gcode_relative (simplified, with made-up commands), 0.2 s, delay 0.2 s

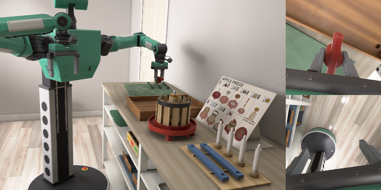R 463 -327 321, 0 0 -100, 0 -100 0, 110. L 377 480 176, 0 -1 -100, -31 -95 0, 36. Base. Camera 1413 -971 530, -61 75 -26, 77 64 5

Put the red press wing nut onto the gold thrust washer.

T2 G91 G1 X44.0 Y-33.2 Z13.6 A0.1 B0.3 C2.1 S0.0
